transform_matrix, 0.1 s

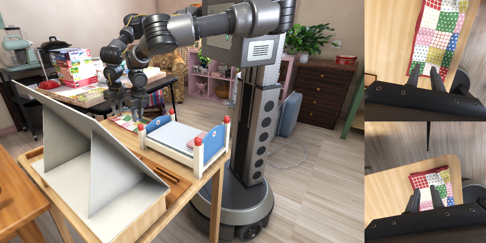R 607 -212 59, 8 -8 -99, -86 -51 -3, 26. L 520 -70 60, 11 -14 -98, -86 -51 -2, 26. Base. Camera 610 848 491, -29 -84 -46, -94 34 -3
right matrix: 0.508 -0.858 0.077 0.607 -0.855 -0.513 -0.080 -0.212 0.108 -0.025 -0.994 0.059; gripper: 0.026
left matrix: 0.503 -0.857 0.111 0.520 -0.846 -0.514 -0.139 -0.070 0.176 -0.024 -0.984 0.060; gripper: 0.026
base: 0.000 0.000 0.000

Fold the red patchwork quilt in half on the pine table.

right matrix: 0.505 -0.857 0.097 0.568 -0.857 -0.512 -0.063 -0.233 0.104 -0.051 -0.993 0.047
left matrix: 0.499 -0.857 0.131 0.484 -0.849 -0.514 -0.123 -0.094 0.172 -0.050 -0.984 0.047
